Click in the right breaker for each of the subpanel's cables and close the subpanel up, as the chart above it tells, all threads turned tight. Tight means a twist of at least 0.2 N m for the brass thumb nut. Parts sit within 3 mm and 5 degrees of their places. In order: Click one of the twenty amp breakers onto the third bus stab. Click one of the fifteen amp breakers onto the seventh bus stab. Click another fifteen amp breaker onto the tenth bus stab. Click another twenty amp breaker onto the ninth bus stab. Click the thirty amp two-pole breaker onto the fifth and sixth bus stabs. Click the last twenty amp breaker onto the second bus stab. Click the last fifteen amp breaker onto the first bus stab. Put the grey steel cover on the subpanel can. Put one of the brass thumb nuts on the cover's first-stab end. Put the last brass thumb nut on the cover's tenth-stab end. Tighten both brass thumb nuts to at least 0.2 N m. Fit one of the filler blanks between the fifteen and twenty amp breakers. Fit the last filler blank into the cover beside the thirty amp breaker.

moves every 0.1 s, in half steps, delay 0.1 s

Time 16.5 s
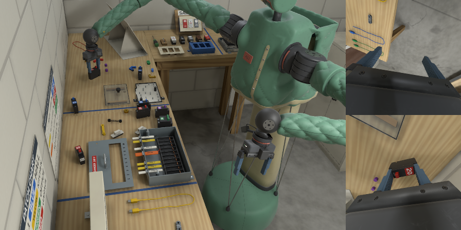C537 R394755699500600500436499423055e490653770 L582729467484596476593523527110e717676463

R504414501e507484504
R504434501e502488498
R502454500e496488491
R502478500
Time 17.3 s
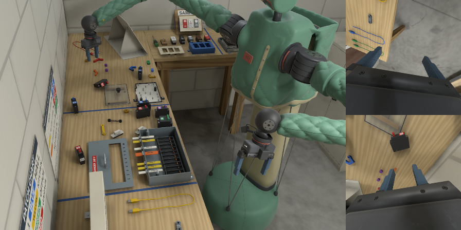C537 R394741699500600500436500423047e493651772 L582729467484596476593523527110e716676463

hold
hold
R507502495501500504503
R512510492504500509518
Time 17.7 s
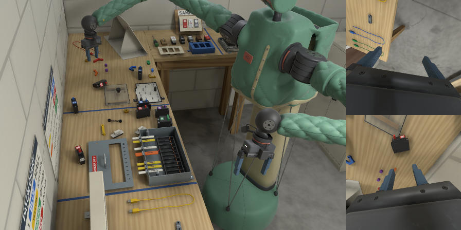C537 R394742699499600500436499423047e493651773 L582729467484596476593523527110e716676463

R517520487511500515500
R522526484514500521527
R529534480515500524500
R534542475517502524512
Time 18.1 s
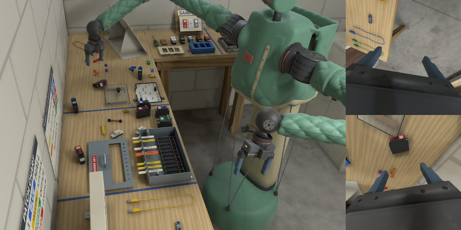C537 R398748696486599509436497423089e493650773 L582729467484596476593523527110e716676463

R537544473520502523500
R537544473522502521500e468472450
R534540477523502517500
R529534482521502515500
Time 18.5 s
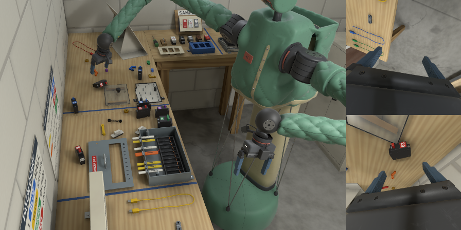C537 R405758691471593524435499424098e489645766 L582729467484596476593523527110e716676463

R521522486516500512500
R516514491510500508500
hold
hold
